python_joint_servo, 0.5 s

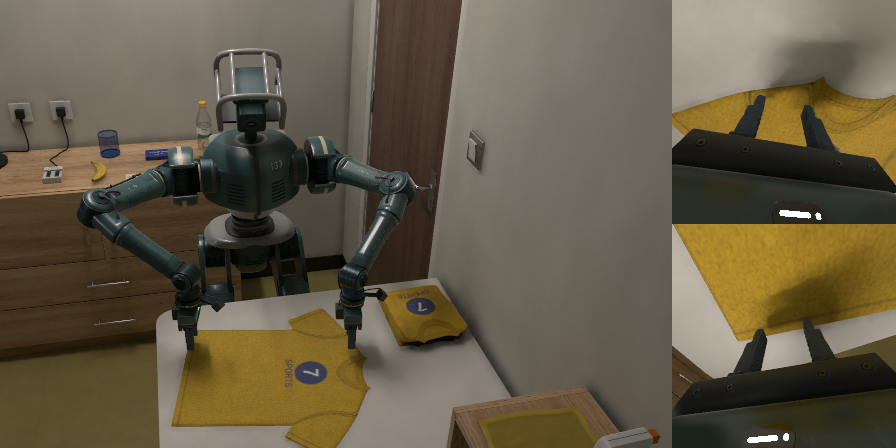R joints 103 47 -125 107 -89 63 -21, 433 -233 820, 0 0 -100, 98 -21 0, 50. L joints 101 31 -126 84 -77 62 -55, 519 199 820, 0 1 -100, 98 -19 0, 50. Torso joints 354. Base. Camera 1935 -244 2077, -83 23 -51, 24 97 3
right.servo_j([1.790, 0.819, -2.190, 1.861, -1.552, 1.096, -0.368])
right.gripper.move(0.050)
left.servo_j([1.759, 0.538, -2.204, 1.463, -1.336, 1.076, -0.953])
left.gripper.move(0.050)
torso.move(0.354)
base.move(0.000, 0.000, 0.000)

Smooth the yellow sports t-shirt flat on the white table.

right.servo_j([1.752, 0.814, -2.184, 1.847, -1.578, 1.080, -0.363])
left.servo_j([1.723, 0.531, -2.197, 1.441, -1.353, 1.063, -0.954])
